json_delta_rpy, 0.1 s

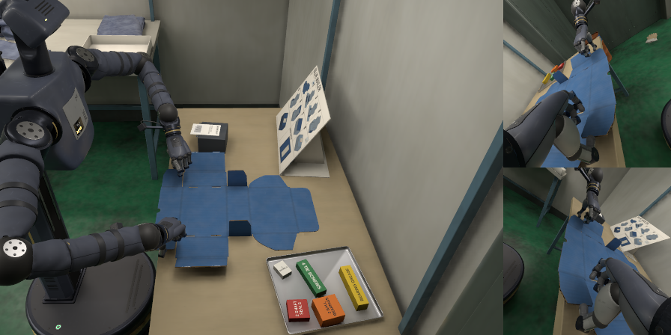R 397 -234 808, 6 16 -99, 32 93 17, 32, tips 14 14 108, 16 78 107, 6 44 74, -10 40 66, -21 40 60. L 387 94 809, 6 -15 -99, -36 92 -17, 31, tips 15 -14 108, 16 -78 107, 6 -43 74, -10 -41 66, -21 -39 60. Base. Camera 574 -1066 1780, 6 78 -63, 100 -4 4

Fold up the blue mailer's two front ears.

{"right": {"position": {"x": 0.9, "y": 9.8, "z": 8.8}, "rotation": {"roll": 0.0, "pitch": -0.1, "yaw": -2.2}, "grip": 0.30}, "left": {"position": {"x": 0.9, "y": -9.7, "z": 9.2}, "rotation": {"roll": 0.0, "pitch": 0.0, "yaw": 2.0}, "grip": 0.30}}
